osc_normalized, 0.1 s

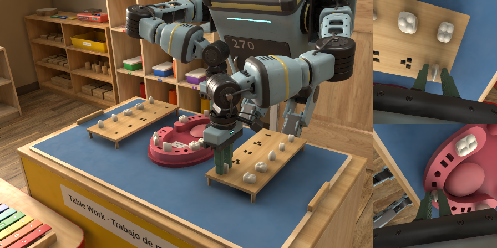R 380 8 64, -1 1 -100, 98 -21 -1, 14. L 641 202 62, 0 0 -100, 100 0 0, 28. Base. Camera 1343 658 586, -70 -57 -43, -62 79 -5

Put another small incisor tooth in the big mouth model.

[0.000, 0.000, -0.003, 0.000, 0.000, 0.000, 0.47, 0.001, 0.001, -0.003, 0.000, 0.000, 0.000, 0.86, 0.000, 0.000, 0.000]
